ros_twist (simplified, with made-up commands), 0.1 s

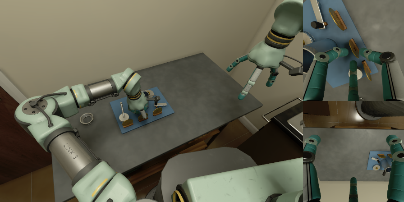R 384 -199 333, -1 0 -100, 22 98 0, 142, tips 0 -82 147, 71 41 147, -71 41 147. L 477 170 83, 6 -19 -98, -96 -28 0, 27, tips 0 23 146, 18 -11 146, -18 -11 146. Base. Camera 63 215 697, 61 -13 -78, -17 -99 4

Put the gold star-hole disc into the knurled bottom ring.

right_twist: {linear: {x: 0.000, y: 0.000, z: 0.000}, angular: {x: 0.00, y: 0.00, z: 0.00}}
right_gripper: {position: 0.142}
right_thumb: {thumb_x: 0.000, thumb_y: 0.000, thumb_z: 0.000}
right_index: {index_x: 0.000, index_y: 0.000, index_z: 0.000}
right_middle: {middle_x: 0.000, middle_y: 0.000, middle_z: 0.000}
left_twist: {linear: {x: 0.000, y: -0.003, z: -0.041}, angular: {x: -0.03, y: -0.01, z: 0.00}}
left_gripper: {position: 0.008}
left_thumb: {thumb_x: 0.000, thumb_y: -0.003, thumb_z: 0.013}
left_index: {index_x: 0.004, index_y: -0.003, index_z: 0.017}
left_middle: {middle_x: -0.004, middle_y: -0.005, middle_z: 0.017}
cmd_vel: {linear: {x: 0.000, y: 0.000}, angular: {z: 0.00}}
